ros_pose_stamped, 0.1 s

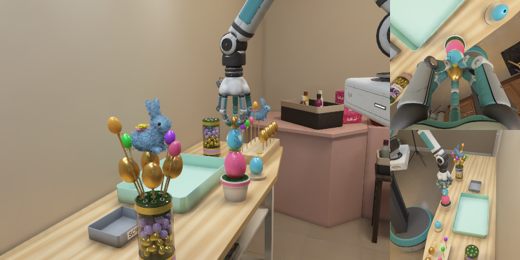R 461 -282 280, 0 0 -100, -92 39 0, 32, tips 0 -22 147, 23 -7 146, 14 19 147, -15 21 146, -23 -7 146. Base. Camera 462 848 507, 12 -97 -22, -99 -11 -4
pose: {position: {x: 0.4613, y: -0.2818, z: 0.2800}, orientation: {x: -0.553, y: 0.833, z: -0.002, w: 0.000}}
gripper: {position: 0.0316}
thumb: {thumb_x: 0.0000, thumb_y: -0.0223, thumb_z: 0.1468}
index: {index_x: 0.0227, index_y: -0.0075, index_z: 0.1463}
middle: {middle_x: 0.0140, middle_y: 0.0189, middle_z: 0.1468}
ring: {ring_x: -0.0150, ring_y: 0.0206, ring_z: 0.1462}
little: {little_x: -0.0230, little_y: -0.0074, little_z: 0.1463}
base: {forward: 0.0000, left: 0.0000, turn_left: 0.000}

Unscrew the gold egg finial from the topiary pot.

pose: {position: {x: 0.4610, y: -0.2817, z: 0.2793}, orientation: {x: -0.553, y: 0.833, z: -0.002, w: 0.000}}
gripper: {position: 0.0295}
thumb: {thumb_x: 0.0000, thumb_y: -0.0233, thumb_z: 0.1468}
index: {index_x: 0.0182, index_y: -0.0058, index_z: 0.1464}
middle: {middle_x: 0.0135, middle_y: 0.0188, middle_z: 0.1465}
ring: {ring_x: -0.0139, ring_y: 0.0195, ring_z: 0.1463}
little: {little_x: -0.0212, little_y: -0.0068, little_z: 0.1465}
